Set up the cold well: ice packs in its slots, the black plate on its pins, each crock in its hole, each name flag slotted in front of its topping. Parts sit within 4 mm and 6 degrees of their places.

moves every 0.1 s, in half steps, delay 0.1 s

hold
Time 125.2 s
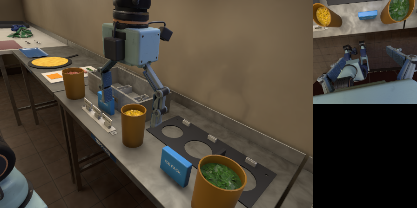C528 R485558346500600500580500440138e402495318

hold
Re503502489
hold
Re506502486
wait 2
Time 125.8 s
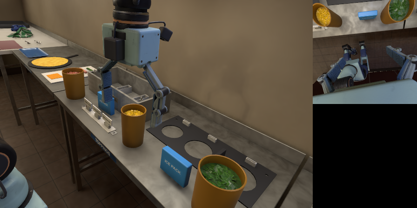C528 R485558346500600500580500440138e403496316

hold
hold
B505502500
B517508500
B531514500
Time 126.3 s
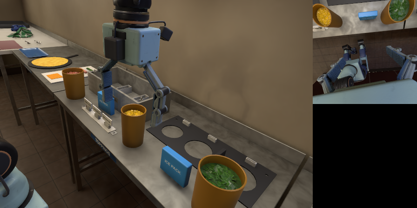C528 R485558347500600500580501440138e403496316

B543519500
B548521500
B547520500
B540517500
B529513500
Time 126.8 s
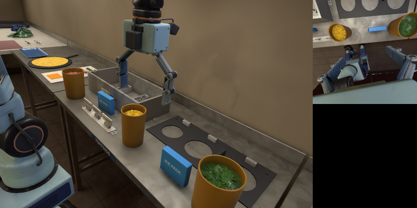C528 R492558373500600500580500440138e409496339

B514506500
hold
hold
hold
hold
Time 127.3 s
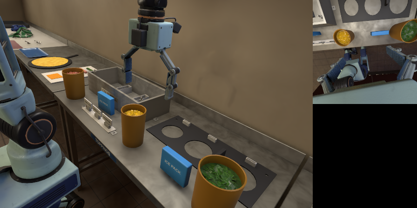C528 R493558378500600500580500440138e411496348

hold
R509510495500514500492
R517522493500528500484
R521526492500536500500
R518524491500536500481
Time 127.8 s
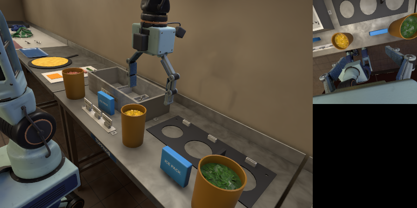C528 R495561377499600500571501429128e412495349

R520524490500536500500
R521526492500536500491
R521526492499536498500
R519524493499536498489
R518524491500536500500
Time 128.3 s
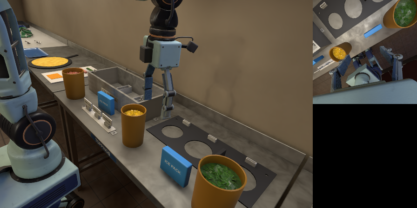C528 R501568375500600500542500409105e415495355

R520526490500536500489
R521526492499536498500
R521524492499536498490
R519524493500536500500
R519526493500536500490
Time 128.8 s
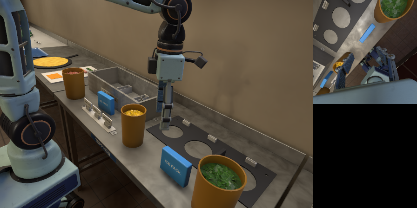C528 R506575373499600500508500400082e419495361

R520524490499536498500
R520524490499538498489
R519524493500536500500
R521526492500536500489
R520526490499536498500
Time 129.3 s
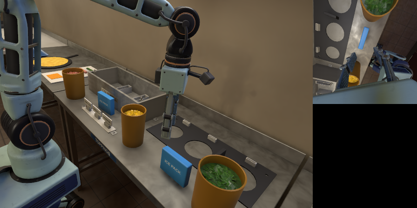C528 R513583370499600500470500405060e427496368

R518524491499536498490
R519524493502536499500
R521524492500536500490
R521524492500536500500
R519524493499534498493
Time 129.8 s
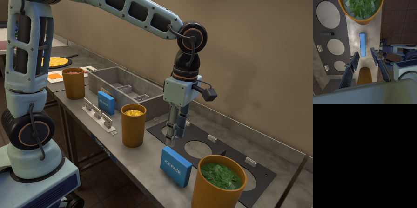C528 R518589368499600500442500419042e432497372

R514520492499528498500
R511514495500520500500
R508508498500510500500
hold
hold
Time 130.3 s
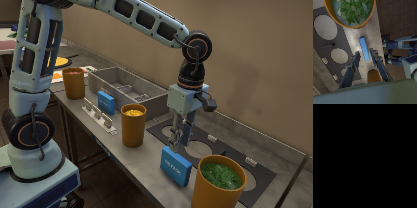C528 R521593367500600500427500432038e437499376

hold
hold
R499518502
R497538505
R499552504500502500500
R499556502
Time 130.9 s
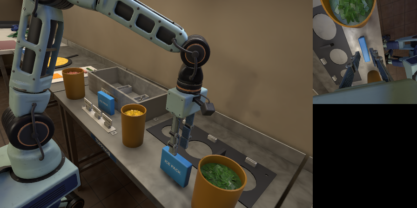C528 R520597367500600500427500431038e438499377

R500550500
R500540500
R500530500
R500520500
hold
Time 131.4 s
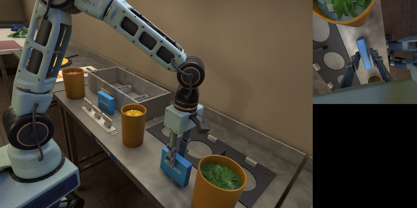C528 R520610367500600500426500432038e443501380

R500502500
hold
R500500500500500500478
hold
hold
hold
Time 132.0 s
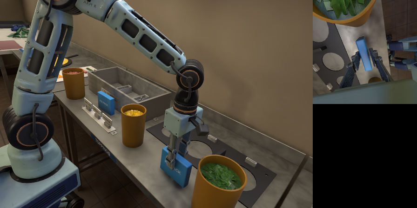C528 R520611367500600500427500432031e443501380

hold
hold
hold
hold
R501476502500494500500
R499450502500488500500
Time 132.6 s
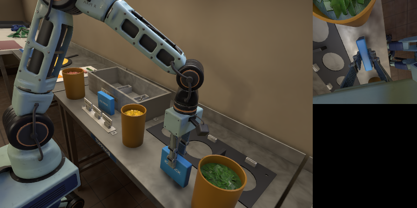C528 R520611367500600500427500432025e443501380

R498422507500482500500
R497404513500476500500
R493398525500472500500
R488402537500472500500
R483410551500472500500
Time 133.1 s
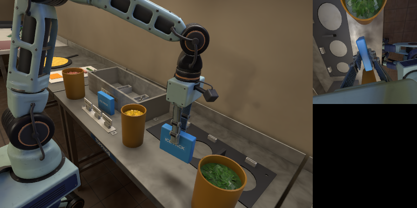C528 R519587372500600500443500418025e434498374

R479422564500470500500
R473438580502470499500
R471456589501472502500
R469470596501472502500
R468484599501472502500
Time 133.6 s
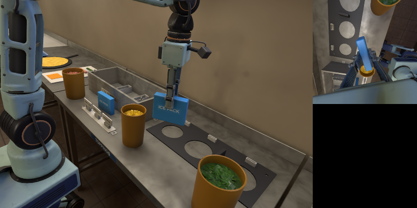C528 R512570392500600500467500405025e427496370

R466490601502470499500
R467494603502470499500
R466494601502472499500
R464494602501472502500
R464494602501470502500
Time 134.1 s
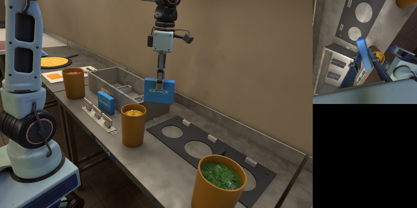C528 R501567422500600500497500400025e426496377

R467496603502470499500
R466494601502472499500e503510547
R466494601502472499500
R466496601500470500500
R468498600500470500500
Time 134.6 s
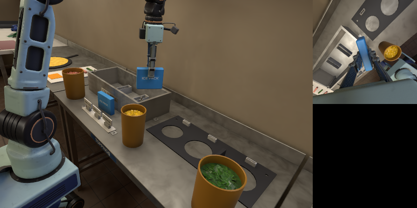C528 R493566448500600500522500403025e427499387

R466504601502472499500
R466514599502472499500
R468530592502472499500
R473548587502470501500
R476568571501470502500
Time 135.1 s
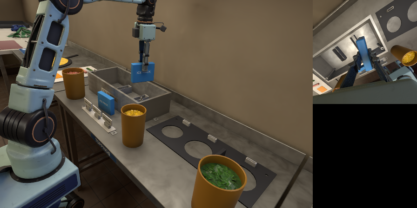C528 R483572474500600500548500412025e430505403

R484582552500472500500
R488582532502476499500
R492574517502480499500
R497548505502488499500
R500526500500494500500
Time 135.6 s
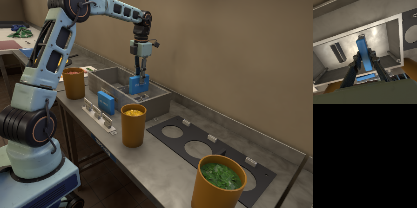C528 R480593485500600500567500426025e432511412

R501510498
hold
R500498500
hold
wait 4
R498514501500498500500
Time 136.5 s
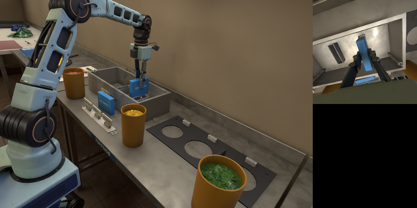C528 R480595485500600500568500427025e432511412

R499528502
R499536502
R500538500
R499540498
R499540498
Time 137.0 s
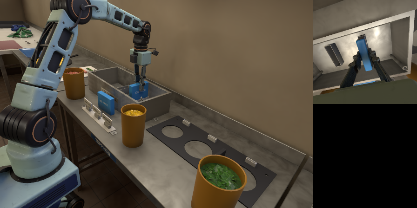C528 R480604485500600500569500427025e433513414

R500530500
R500518500
R500506500
hold
hold
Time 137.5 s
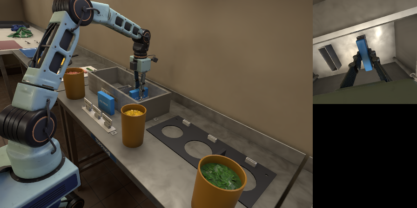C528 R480610485500600500569500427025e433514415

R500500500
R500502500
hold
R500504500500498500514
hold
R500502500500500500500
hold
R500496500
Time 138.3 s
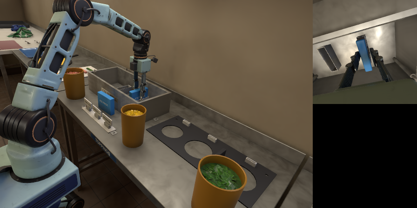C528 R480610485500600500569500428039e433514415

R500478500
R500456500500502500500
R499442498500510500500
R498442499500518500500
R493446498500526500500
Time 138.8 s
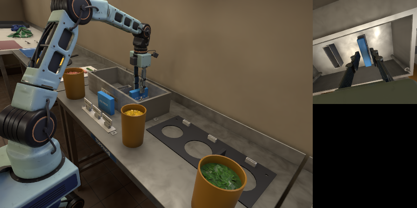C528 R480602485500600500567500425039e432512414

R486456496500532500500
R479462491500536500500
R470468488500536500500
R465476487500536500500
R463482486500536500500
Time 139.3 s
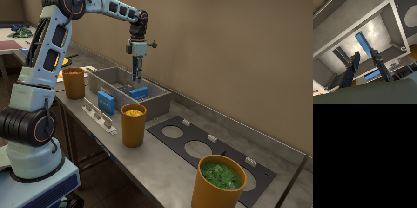C528 R475590483500600500542500409039e428509409

R460488484500534500500
R458492485500534500500
R458496485501536502500
R458498485501536502500
R458500483498536501500
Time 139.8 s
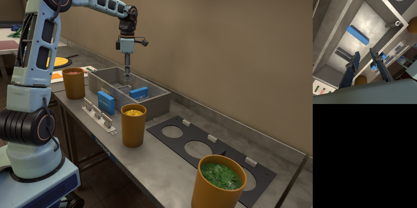C528 R464587479500600501509501400039e421504402

R458502483498536501500
R458504485500534500500
R458504485500534500500
R458504483500536500500
R458506485500536500500
